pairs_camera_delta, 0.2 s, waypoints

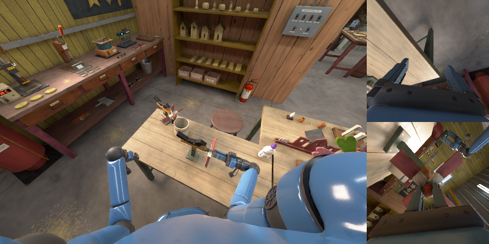R 202 199 773, -90 -34 27, -36 25 -90, 26. L -351 248 797, -9 41 91, -93 29 -22, 94. Base. Camera 877, 0 -65 -76

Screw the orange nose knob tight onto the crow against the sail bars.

R: position x=+0 y=+0 z=+1 rotation rx=-24.5 ry=-9.5 rz=+7.4 grip=-7 | L: position x=+0 y=+0 z=+0 | base forward=+0 left=+0 turn_left=+0.0
